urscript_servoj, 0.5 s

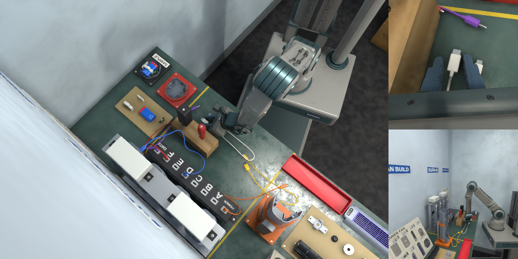R joints 10 41 -12 142 -111 38 8, 329 -262 19, -4 -70 -72, -100 8 -1, 29. Torso joints 464. Camera 804 -52 1351, -30 -17 -94, -37 93 -5
servoj([0.1694, 0.7141, -0.2065, 2.4800, -1.9295, 0.6574, 0.1397])
rq_move(188)
set_torso([0.464])

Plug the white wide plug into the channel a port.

servoj([0.1750, 0.7297, -0.2034, 2.4764, -1.9463, 0.6635, 0.1576])
rq_move(255)
